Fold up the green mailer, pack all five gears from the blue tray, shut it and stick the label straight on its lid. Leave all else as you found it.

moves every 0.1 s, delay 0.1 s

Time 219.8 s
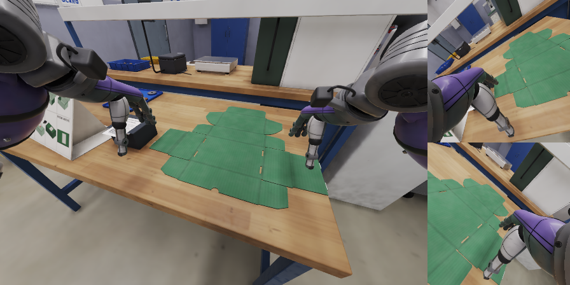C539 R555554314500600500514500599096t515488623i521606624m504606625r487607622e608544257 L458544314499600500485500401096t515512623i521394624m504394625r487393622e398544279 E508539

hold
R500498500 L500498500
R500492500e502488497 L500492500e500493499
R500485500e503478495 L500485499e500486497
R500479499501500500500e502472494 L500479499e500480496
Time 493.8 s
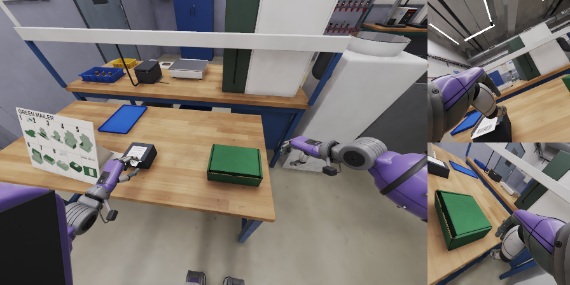C547 R574610331492598515455483588031t515524624i521570625m504570625r488570621e620556236 L421617326523561576495578438014t515474624i515433625m506457575r490460566e402581207 E507547

L467519496510494507500
L469522502505497504500
L472525509502499501500
L477526513
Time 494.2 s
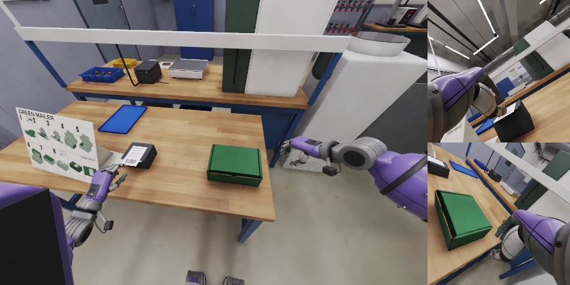C547 R574610331492598515455483588031t515524624i521570625m504570625r488570621e620556236 L405627326512553584492585448014t515474624i515433625m506457575r490460566e403584212 E507547

L486517510
L495506504
hold
hold
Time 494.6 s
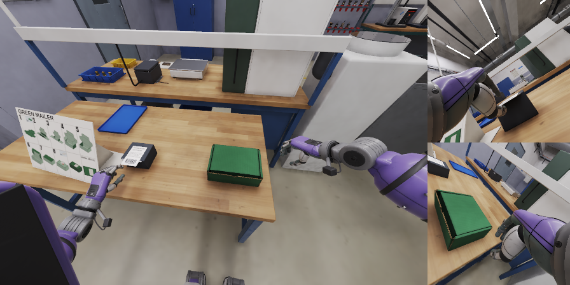C547 R574610331492598515455483588031t515524624i521570625m504570625r488570621e620556236 L402631329513553584493585448014t515474624i515433625m506457575r490460566e402586218 E507547

L502505512
L505509524
L505508529
L504505525
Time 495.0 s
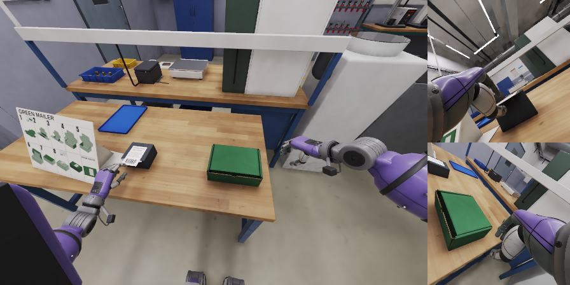C547 R574610331492598515455483588031t515524624i521570625m504570625r488570621e620556236 L403634335513553584493585448014t515474624i515433625m506457575r490460566e404589225 E507547

L503502518
L502501512
hold
hold
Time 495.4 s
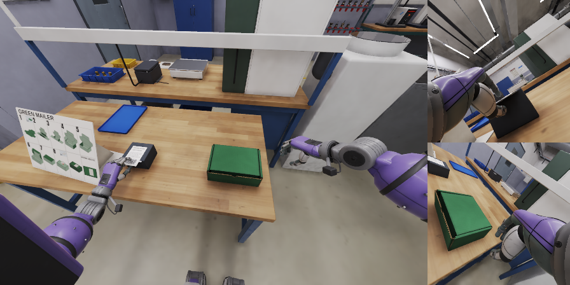C547 R574610331492598515455483588031t515524624i521570625m504570625r488570621e620556236 L404635343512553584492585448014t515474624i515433625m506457575r490460566e405590230 E507547

hold
Lt500497500i500501500
Lt500495500i500507500
Lt500495500i501509500
Lt500495500i500504500
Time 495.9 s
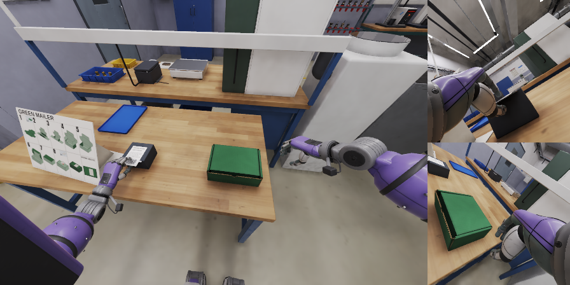C547 R574610331492598515455483588031t515524624i521570625m504570625r488570621e620556236 L404635342512553584493585448009t515471624i515437625m506457574r490460566e405590230 E507547

Lt500496500i501504500
Lt500496500i500502500
Lt500499500
Lt501492497i501508497m500500498r500500499
